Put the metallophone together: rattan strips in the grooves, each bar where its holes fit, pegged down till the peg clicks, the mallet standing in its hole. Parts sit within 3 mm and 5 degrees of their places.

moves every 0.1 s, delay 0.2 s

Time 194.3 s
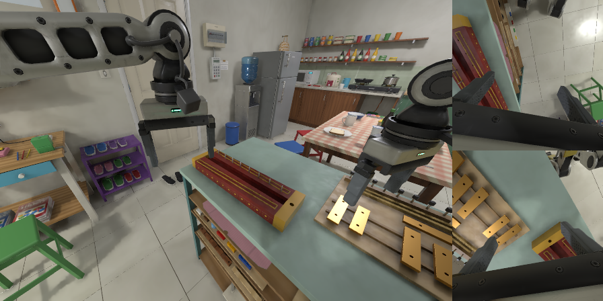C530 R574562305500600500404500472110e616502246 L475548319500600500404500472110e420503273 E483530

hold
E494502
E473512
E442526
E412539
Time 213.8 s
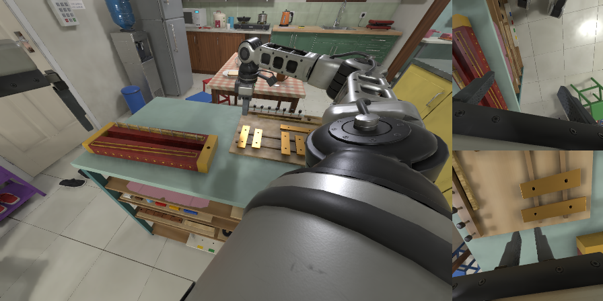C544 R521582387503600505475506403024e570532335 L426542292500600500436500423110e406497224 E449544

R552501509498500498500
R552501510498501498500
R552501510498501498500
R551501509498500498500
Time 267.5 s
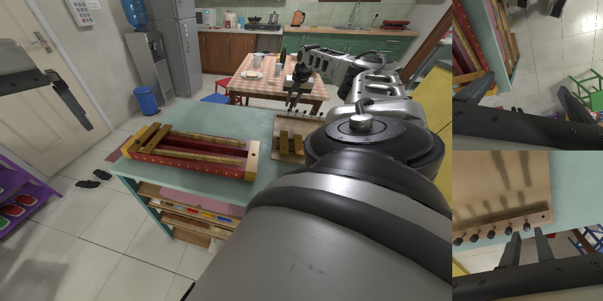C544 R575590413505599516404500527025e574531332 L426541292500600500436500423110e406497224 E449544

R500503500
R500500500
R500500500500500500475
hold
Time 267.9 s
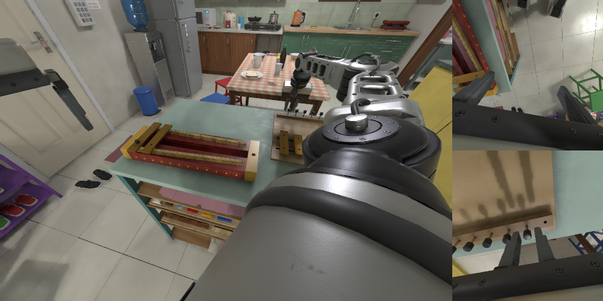C544 R575594413505599516404500527025e574532332 L426541292500600500436500423110e406497224 E449544

hold
hold
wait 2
R500491500
R499483499
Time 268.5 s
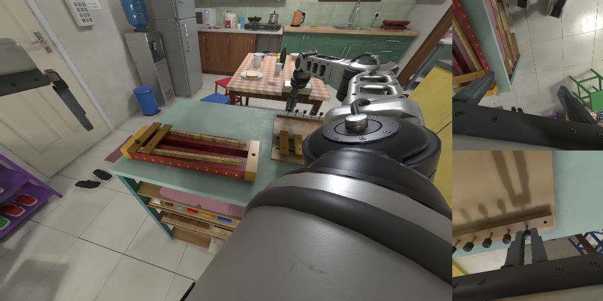C544 R575594413505599516404500527012e574532332 L426541292500600500436500423110e406497224 E449544

R493476496500501500500
R484474493500502500500
R471481486500503500500
R459490480500504500500
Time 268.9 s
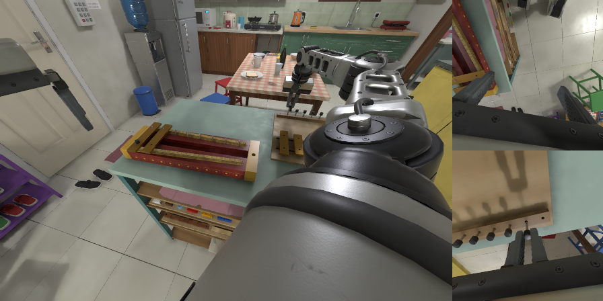C544 R574588412505599516404500527012e575531331 L426541292500600500436500423110e406497224 E449544

R454495478500504500500
R453496478499504501500
R452496477499504501500
R451496477499504500500
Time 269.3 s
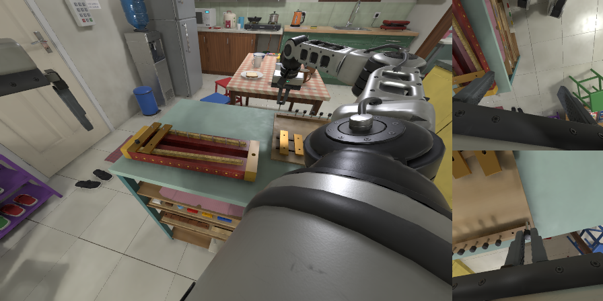C544 R557582405506598517405500533012e579528328 L426541292500600500436500423110e406497224 E449544

R452496478500505500500
R452496478500505501500
R452496478500504501500
R452495478499504500500
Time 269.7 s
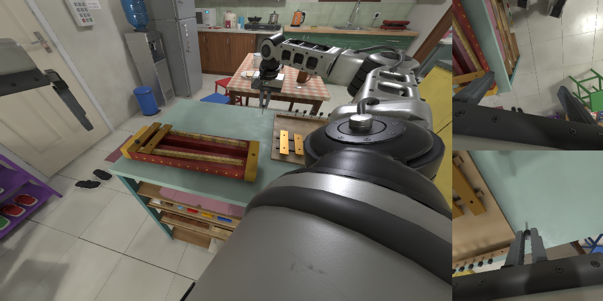C544 R536580395507598516408500539012e577529330 L426541292500600500436500423110e406497224 E449544

R452495478499504500500
R452496477500504500500
R453496477500505500500e471506515
R453495478500505501500e467507514
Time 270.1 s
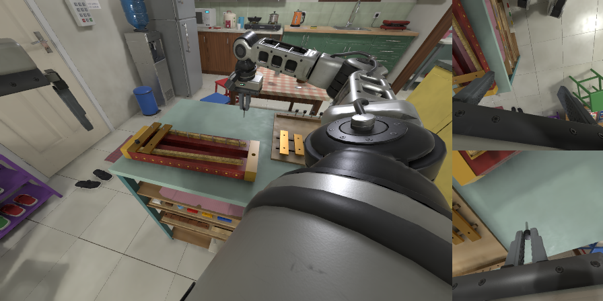C544 R515577385508599515411500545012e569533335 L426541292500600500436500423110e406497224 E449544

R452495478500504501500e465506513
R453497477500504500500e460506512
R453495478500504500500
R452496478499504500500e456500508
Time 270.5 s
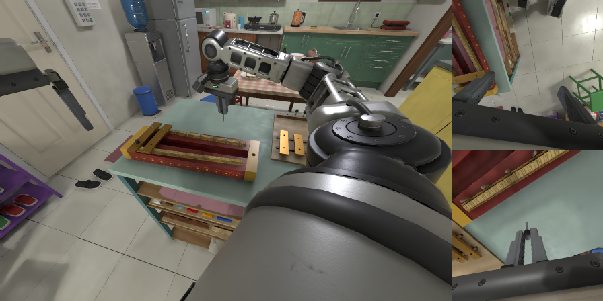C544 R493575375509599515414500551012e554536342 L426541292500600500436500423110e406497224 E449544

R452496478500504500500e459493505
R453495477500504501500e459486503
R453495477500505501500e458483500 Le500501500
R453495478500505500500e456483497 Le500502500
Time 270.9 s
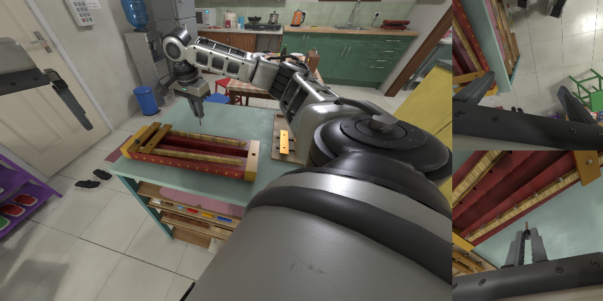C544 R472574365510598514418500557012e535536345 L426541292500600500436500423110e406497224 E449544

R452495478500504500500e454488493
R453497478500504501500e454494490 Le500499500
R456503479500504501500e457498487
R462510482500503501500
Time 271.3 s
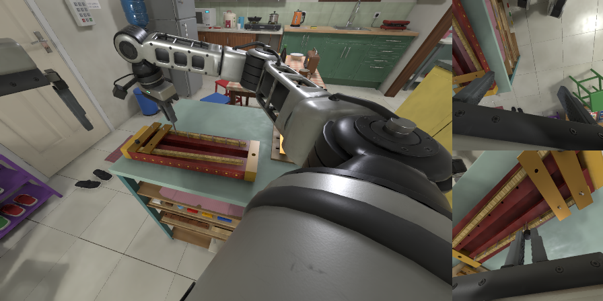C544 R451572355511598513422501562012e515530344 L426541292500600500436500423110e406497224 E449544

R476513489500502501500
R489515495
R497510498
R500504500500500500500
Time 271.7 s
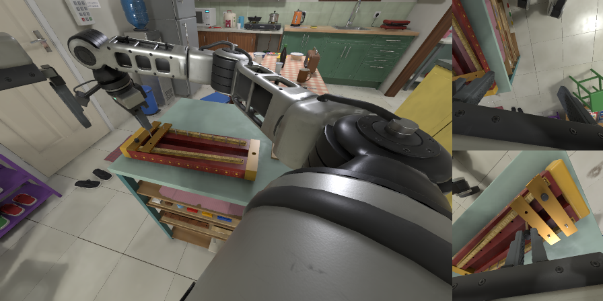C544 R435573348511599513425500566012e500529339 L426540292500600500436500423110e407496224 E449544

R500500500
hold
hold
hold
R498503499
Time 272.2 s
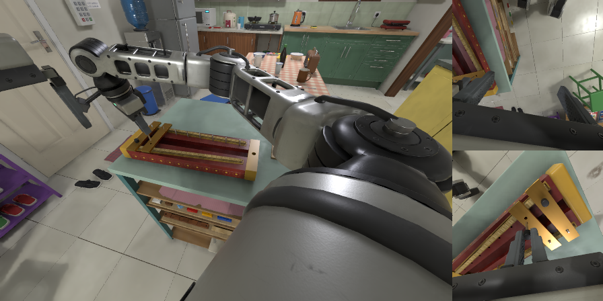C544 R434576347511599512425500566012e499530338 L426540292500600500436500423110e407496224 E449544

R497507497
R498509497
R499510499
R500512500
R500514500
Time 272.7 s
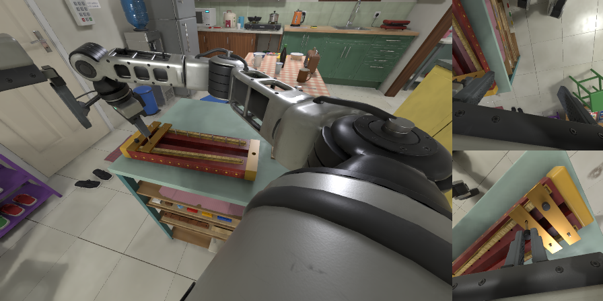C544 R433579346511599513425500566012e499531338 L426540292500600500436500423110e407496224 E449544

R500514500
R500516500
R500516501
R500518501
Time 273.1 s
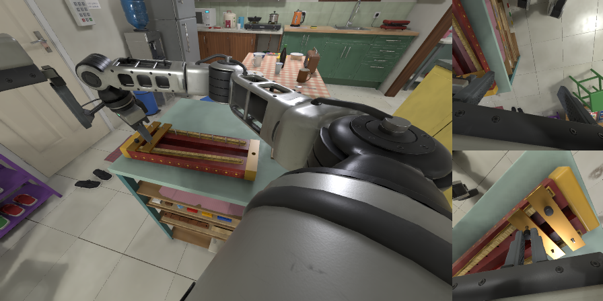C544 R433583346511599513425500566012e499534338 L426540292500600500436500423110e406497224 E449544

R500513501
hold
hold
R500503501
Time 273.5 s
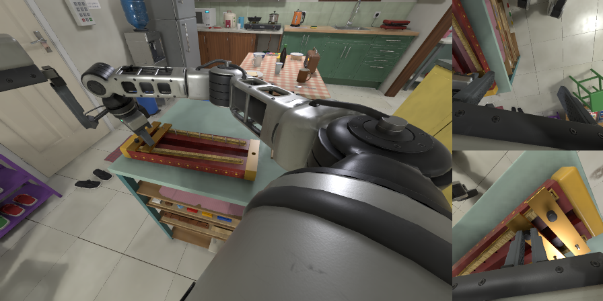C544 R433588346511599512425500566012e499536338 L426540292500600500436500423110e406497224 E449544

R500501501500500500511
hold
hold
hold
R500498500
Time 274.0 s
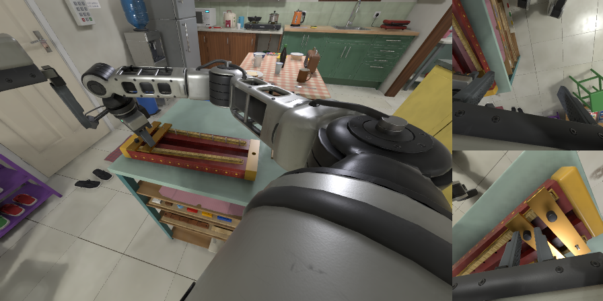C544 R433588346511599512425500566023e499536338 L426540292500600500436500423110e407496224 E449544

R500492500
R502485501
R512482504
R523483509500499500517
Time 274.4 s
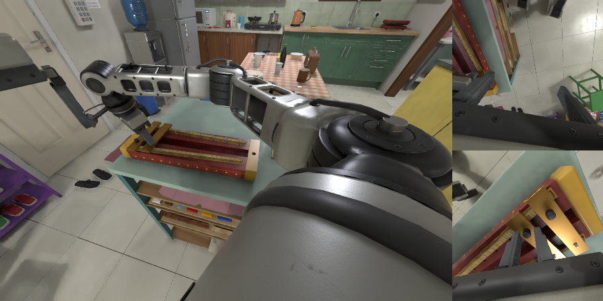C544 R433585346511599513425500566023e499536338 L426540292500600500436500423110e407496224 E449544

R535490514499498501500e537493514
R544498517498497501500
R549501518498497501500
R549502518498497501500
